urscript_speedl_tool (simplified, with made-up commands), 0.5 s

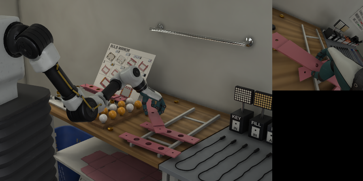R 74 684 1613, 0 100 1, 99 0 15, 43, tips 15 17 124, 24 76 125, 6 76 125, -10 42 56, -22 42 51. Base. Camera 779, 0 34 94, 100 1 0

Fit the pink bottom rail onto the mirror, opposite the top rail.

speedl(in_tool([0.009, -0.047, 0.001, -0.02, 0.01, 0.31]), a=5)
rq_move(178)
set_thumb([0.000, 0.000, 0.000])
set_index([0.000, 0.000, 0.000])
set_middle([0.000, 0.000, 0.000])
set_ring([0.000, 0.000, 0.000])
set_little([0.000, 0.000, 0.000])
set_base([0.000, 0.000, 0.000])
